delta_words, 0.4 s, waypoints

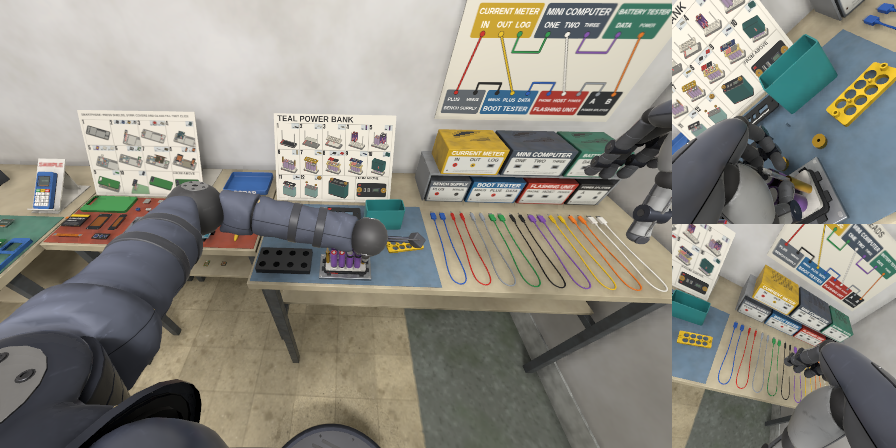R 316 181 223, 0 100 0, 34 0 94, 96, tips 15 -12 123, 21 106 124, 4 106 125, -13 107 122, -28 104 102. L 76 548 431, -2 100 5, -4 5 -100, 6, tips 18 -32 106, 18 -60 108, 7 -45 63, -10 -43 56, -22 -42 51. Base. Camera 621, 0 71 70, 100 0 0

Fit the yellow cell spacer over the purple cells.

R right 0 L right 13 up 111 away 8 ccw 1 open 28t497519504i497480503m500502511r500502507l500502507 B500500500
